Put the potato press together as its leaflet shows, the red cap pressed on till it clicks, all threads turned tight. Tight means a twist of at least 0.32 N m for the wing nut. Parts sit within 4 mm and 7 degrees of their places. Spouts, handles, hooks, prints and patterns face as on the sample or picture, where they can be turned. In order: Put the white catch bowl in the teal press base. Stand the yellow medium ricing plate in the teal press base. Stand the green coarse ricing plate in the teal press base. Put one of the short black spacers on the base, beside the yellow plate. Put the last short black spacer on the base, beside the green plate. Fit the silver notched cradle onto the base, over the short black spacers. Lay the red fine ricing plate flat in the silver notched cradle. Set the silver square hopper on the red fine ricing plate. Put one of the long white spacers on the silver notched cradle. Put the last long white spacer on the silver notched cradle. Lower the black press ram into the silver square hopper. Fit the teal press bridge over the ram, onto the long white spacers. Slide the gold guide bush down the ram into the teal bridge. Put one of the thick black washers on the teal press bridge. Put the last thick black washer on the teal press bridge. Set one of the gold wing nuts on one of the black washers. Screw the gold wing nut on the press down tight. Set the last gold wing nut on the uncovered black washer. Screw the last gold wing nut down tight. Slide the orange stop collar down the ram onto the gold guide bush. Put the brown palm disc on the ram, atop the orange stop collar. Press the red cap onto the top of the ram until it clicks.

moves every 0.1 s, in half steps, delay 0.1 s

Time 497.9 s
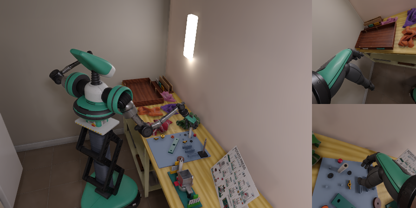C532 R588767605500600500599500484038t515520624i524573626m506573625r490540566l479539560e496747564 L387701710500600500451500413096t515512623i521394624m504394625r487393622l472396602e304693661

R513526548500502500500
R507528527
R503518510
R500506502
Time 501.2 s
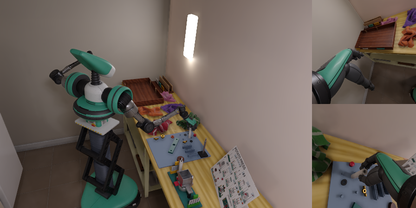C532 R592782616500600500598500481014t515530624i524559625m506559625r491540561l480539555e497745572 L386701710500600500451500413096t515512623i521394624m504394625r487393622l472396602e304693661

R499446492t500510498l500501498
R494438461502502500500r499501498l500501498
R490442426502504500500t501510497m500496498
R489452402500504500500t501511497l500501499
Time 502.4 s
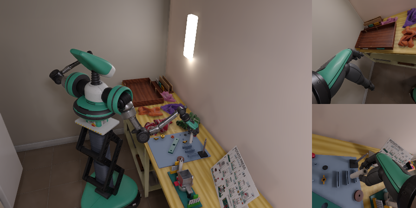C532 R585756566500600502596500474014t515530624i524558625m506559625r490543556l478542551e490749545 L387701710500600500451500413096t515512623i521394624m504394625r487393622l472396602e304693661

R486466392498506502500
R486464392500506502500
R486464392500506500500e496490461
R486464392498506500500e497488459
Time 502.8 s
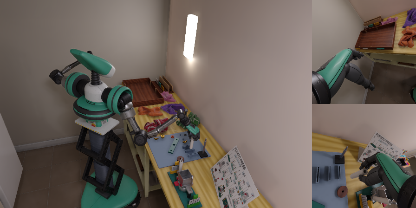C532 R582749543500600502595501470014t515530624i524558625m506559625r490543556l478542551e488748537 L387701710500600500451500413096t515512623i521394624m504394625r487393622l472396602e304693661

R484464391498506500500
R484464391
R486464392500504500500
R486466392500506500500
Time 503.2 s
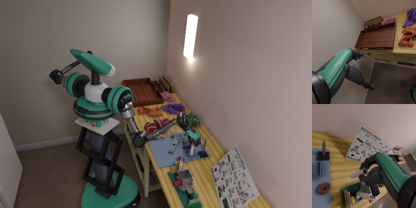C532 R579742522500600502594500467014t515530624i524558625m506559625r490543556l478542551e488745532 L386701710500600500451500413096t515512623i521394624m504394625r487393622l472396602e304693661

R486464392498506500500
R484466391498506502500
R484466391500506500500
R486464394500506500500
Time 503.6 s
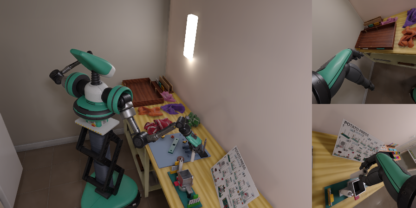C532 R576735499500600502593501463014t515530624i524558625m506559625r490543556l478542551e491740525 L387701710500600500451500413096t515512623i521394624m504394625r487393622l472396602e304693661

R488466396498506500500
R487470406
R489478418498504500500
R491490437498504500500
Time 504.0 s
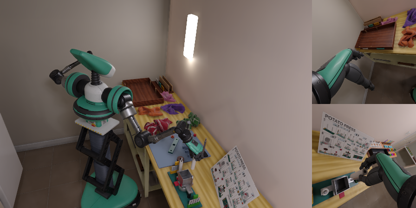C532 R573728475500600502592501460014t515530624i524558625m506559625r490543556l478542551e495730517 L387701709500600500451500413096t515512623i521394624m504394625r487393622l472396602e304693661

R493498455
R497502477498502500500
hold
hold
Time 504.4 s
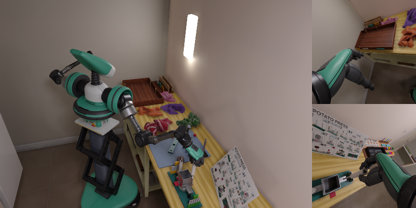C532 R572727466500600502591500458014t515530624i524558625m506559625r490543556l478542551e495728515 L386701709500600500451500413096t515512623i521394624m504394625r487393622l472396602e304693661

hold
R500498500
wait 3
R502502502
R502506502
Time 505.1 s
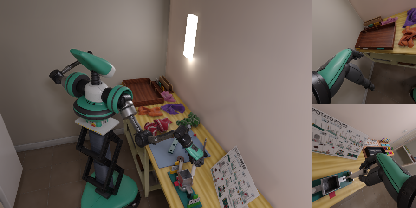C532 R572727466500600501591500458014t515530624i524558625m506559625r490543556l478542551e495729515 L387701710500600500451500413096t515512623i521394624m504394625r487393622l472396602e304693661

R502510500498500500500
R502510500
R502510500
R500510500
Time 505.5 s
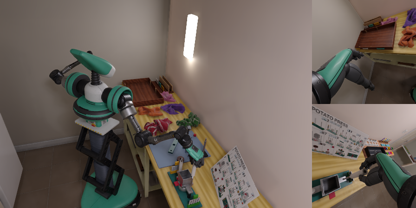C532 R572729467501600500591500458014t515530624i524558625m506559625r490543556l478542551e495730516 L387701710500600500451500413096t515512623i521394624m504394625r487393622l472396602e304693661

R500512500t502511497m500494497
R500512500
R500510500
R500510500
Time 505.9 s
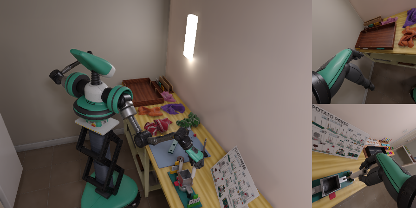C532 R572732467501600501591500458014t516530624i524558625m506559625r490543556l478542551e494731516 L386701710500600500451500413096t515512623i521394624m504394625r487393622l472396602e304693661

R500510500
R500510502
R500510502
R500512500
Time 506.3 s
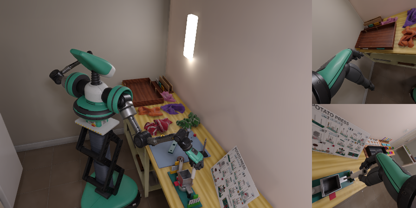C532 R572734467501600501591500458013t516530624i524558625m506559625r490543556l478542551e493732517 L387701710500600500451500413096t515512623i521394624m504394625r487393622l472396602e304693661

R498512500e490504497
hold
R500500500
Rt500512497m500495498
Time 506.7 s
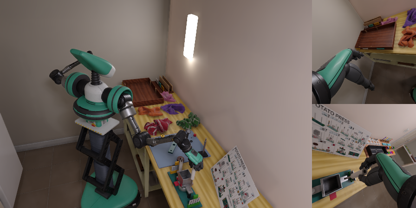C532 R572736467501600501591500458013t516530624i524558625m506559625r490543556l478542551e492733517 L386701709500600500451500413096t515512623i521394624m504394625r487393622l472396602e304692661

hold
R500500500
R500516500
R500538500
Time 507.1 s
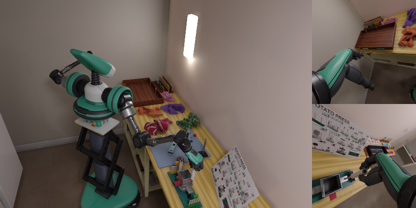C532 R572738467501600501591500458013t516530624i524559625m506559625r490543556l478542551e492733517 L387701710500600500451500413096t515512623i521394624m504394625r487393622l472396602e304692661

R498554500
R500560500
R500564500
R500564500
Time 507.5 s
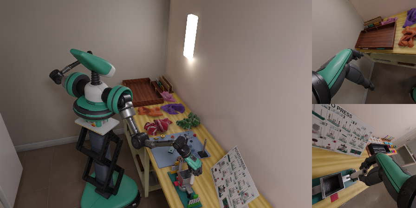C532 R572750467501600501591500458013t516530624i524559625m506559625r490543556l478542551e488738520 L387701710500600500451500413096t515512623i521394624m504394625r487393622l472396602e304692661

R500560500
R500556500
R500546500
R500536500
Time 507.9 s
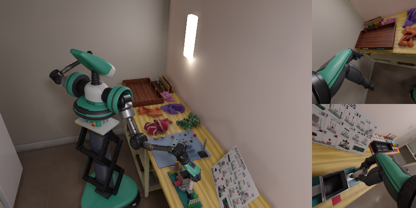C532 R572761467501600501591500458013t515530624i524559625m506559625r490543556l478542551e486741522 L386701710500600500451500413096t515512623i521394624m504394625r487393622l472396602e304692661

R500520500t499511497
hold
hold
Rt500510497i498495499m500496498
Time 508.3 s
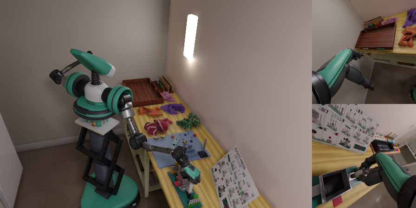C532 R573765467501600501591500458013t515530624i524558625m506559625r490543556l478542551e485742523 L386701710500600500451500413096t515512623i521394624m504394625r487393622l472396602e304692661

Rt500504499i499498499m500498499
Rt500499500i501500500m500500499
Rt500499500i500501500m500501500
Rt500498500i500502500m500502500
Rt500498500i500503500m500502500
Rt500496500i500505500m500505500
Rt500494500i500509500m500509500r500497503l500499501
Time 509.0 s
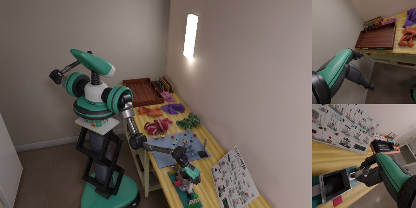C532 R572765467501600501591500458020t515527624i525562626m506562625r490543556l478542551e485742523 L386701710500600500451500413096t515512623i521394624m504394625r487393622l472396602e304692661

Rt500497500i499508500r500498506l501498505
Rm500504500r500499505l500499504
Rr500500503l500499503
Rr500500502l501498503
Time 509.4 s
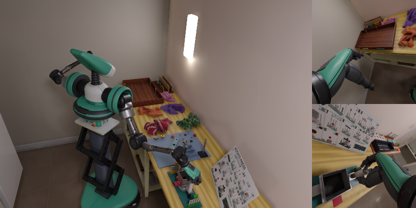C532 R572765467501600501591500458032t515523624i524571626m506570625r490540562l478540555e485742523 L386701710500600500451500413096t515512623i521394624m504394625r487393622l472396602e304692661

Rr500500502
Rr500500502l501499502
Rr500500502
R500498500r500500502l500501501
R500476500r500500502
R502450502l500501501
